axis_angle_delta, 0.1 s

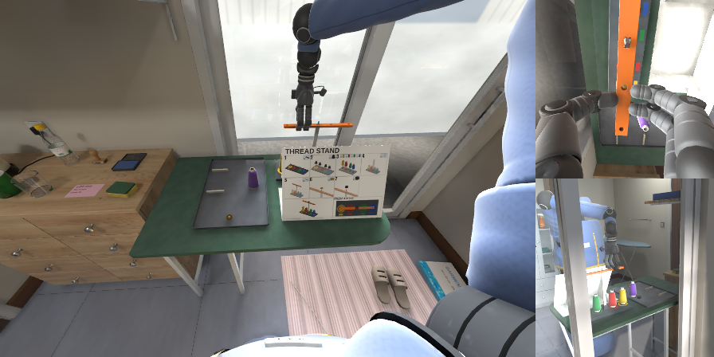R 828 -305 272, 1 -2 -100, -98 18 -1, 15, tips 0 -21 158, 15 17 160, -15 17 159. Base. Camera 139 -22 638, 72 -14 -68, -19 -98 0

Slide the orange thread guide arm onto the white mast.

position: -0.1 0.0 0.1; gripper: 0.0; thumb: 0.0 1.9 -1.2; index: 0.0 -1.7 -1.0; middle: 0.0 -1.6 -0.9
base: 0.0 0.0 0.0
